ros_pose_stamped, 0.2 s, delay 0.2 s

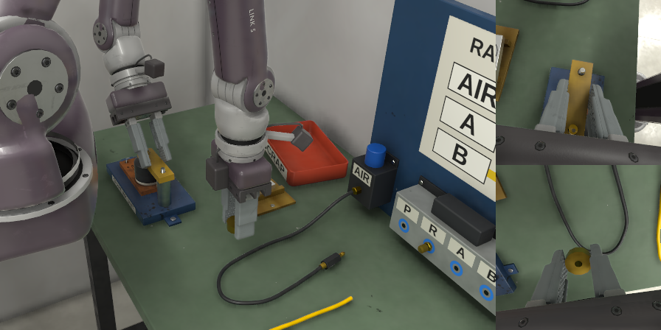R 347 -63 872, 0 1 -100, 2 -100 -1, 30. L 290 149 871, 5 -63 -77, -100 -8 -1, 26. Base. Camera 44 -676 1424, 38 74 -55, 90 -44 3
right_pose: {position: {x: 0.3465, y: -0.0632, z: 0.8723}, orientation: {x: -1.000, y: -0.012, z: 0.000, w: 0.003}}
right_gripper: {position: 0.0303}
left_pose: {position: {x: 0.2900, y: 0.1494, z: 0.8713}, orientation: {x: 0.691, y: -0.640, z: 0.249, w: 0.226}}
left_gripper: {position: 0.0263}
base: {forward: 0.0000, left: 0.0000, turn_left: 0.000}

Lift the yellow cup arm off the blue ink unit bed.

right_pose: {position: {x: 0.3467, y: -0.0632, z: 0.8724}, orientation: {x: -1.000, y: -0.012, z: 0.000, w: 0.003}}
right_gripper: {position: 0.0000}
left_pose: {position: {x: 0.2900, y: 0.1495, z: 0.8871}, orientation: {x: 0.691, y: -0.640, z: 0.249, w: 0.226}}
left_gripper: {position: 0.0000}
base: {forward: 0.0001, left: 0.0000, turn_left: 0.000}
